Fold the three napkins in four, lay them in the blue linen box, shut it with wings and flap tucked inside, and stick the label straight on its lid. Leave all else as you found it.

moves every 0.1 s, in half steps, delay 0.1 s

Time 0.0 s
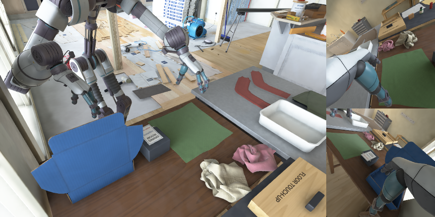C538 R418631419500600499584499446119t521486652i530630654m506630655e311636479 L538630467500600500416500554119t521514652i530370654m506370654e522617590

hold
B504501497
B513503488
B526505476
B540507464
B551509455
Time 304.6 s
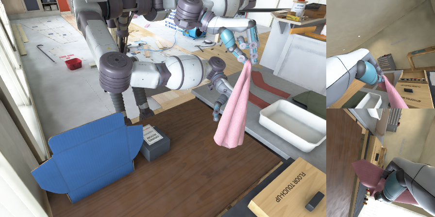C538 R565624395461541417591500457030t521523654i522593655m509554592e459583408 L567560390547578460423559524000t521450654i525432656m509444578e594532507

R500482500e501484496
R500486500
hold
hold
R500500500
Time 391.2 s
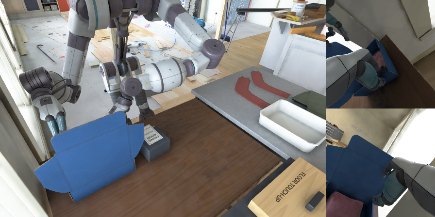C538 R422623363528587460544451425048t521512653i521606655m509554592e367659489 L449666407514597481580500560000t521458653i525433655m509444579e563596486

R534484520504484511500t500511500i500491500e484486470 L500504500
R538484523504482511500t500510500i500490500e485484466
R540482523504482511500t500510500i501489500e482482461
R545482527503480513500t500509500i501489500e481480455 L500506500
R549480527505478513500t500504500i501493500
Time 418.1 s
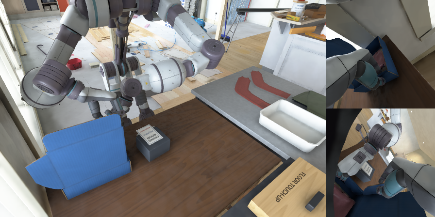C538 R456621383530590469581493559003t521541654i524575654m508554593e354633445 L449666407514597481580500560000t522458653i525433655m509444579e563596486

R500470502505506503500
R500472502504506501500
R500470500504504501500
R500474500504504501500
R500476500502504502500
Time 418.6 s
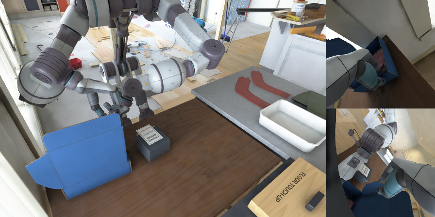C538 R456614384526592471584493554002t521541654i524574655m508554593e355630441 L449666407514597481580500560000t522458653i525433654m509444579e563596486

R500486500i500500501
hold
hold
hold
hold
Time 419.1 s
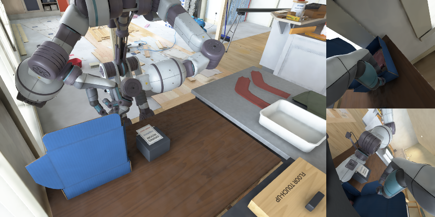C538 R456611384525592471585493552002t521541654i524574656m508554593e355629439 L449666407514597481580500560000t522458653i525433655m509444579e563596486

hold
R492500498504510499500
R482502498507518497500
R474502496507522495500
R472502496507524495500e489518532
R475502494507524495500
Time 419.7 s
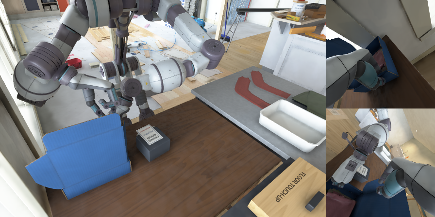C538 R452611384524593472590489542002t521541654i524574656m508554593e353630442 L449666407514597481580500560000t522458653i525433655m509444579e563596486

R477504495507524495500
R475506494507524495500
R473506494507526495500
R473506492507528495500
R473506492507528495500
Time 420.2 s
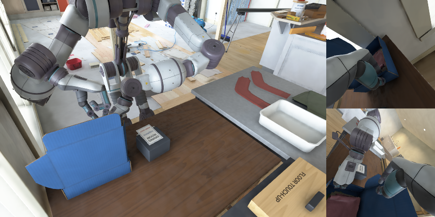C538 R445612383522594473597483520002t521541654i524574656m508554593e350634450 L449666407514597481580500560000t522458653i525433654m509444579e563596486

R474508490508528494500
R474508488508528494500e501522533
R472510486510530494500e503522531
R472512486509530496500e504520530
R473512484508530494500
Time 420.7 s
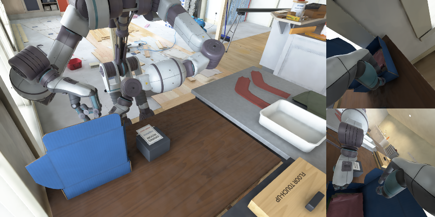C538 R438614380521595475597477494002t521541654i524574656m508554593e350639459 L449666407514597481580500560000t522458653i525433655m509444579e563596486

R473514482504532491500
R473518482502532490500
R471524481500532490500
R470530479499532487500
R470536477497534487500
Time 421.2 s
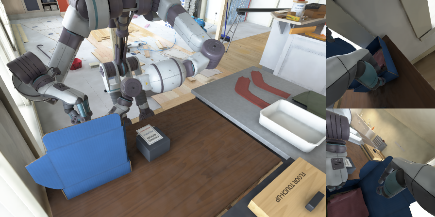C538 R431618376522594472590469468002t521541654i524574656m508554593e351645469 L449666407514597481580500560000t522458653i525433654m509444579e563596486

R470540477497534487500e538544568
R472542477497534487500
R474548478499532487500
R474550478498532489500
R476550478498532489500
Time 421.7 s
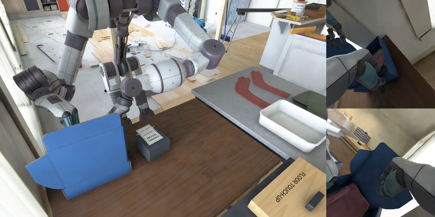C538 R424628370524590465573459445002t521541654i524574656m508554593e360655485 L449666407514597481580500560000t522458653i525433655m509444579e563596486

R480552481496532489500e560534563
R485550482496530489500e566532560
R487550485496528489500e563526555
R489548485496526491500e536516551
R491552486495524493500e508506549
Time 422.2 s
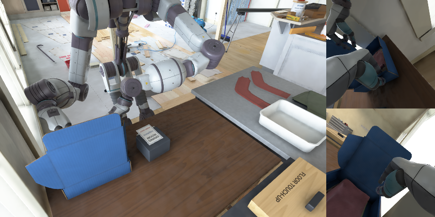C538 R419640365524587457552451430002t521541654i524574656m508554593e374663499 L449666407514597481580500560000t522458653i525433654m509444579e563596486

R495556485493520494500e479496547
R497562485493516496500e466490544
R500566484491514496500e473492537 L502508502
R504562482491514496500e487496530
R506556481493514496500e499500522
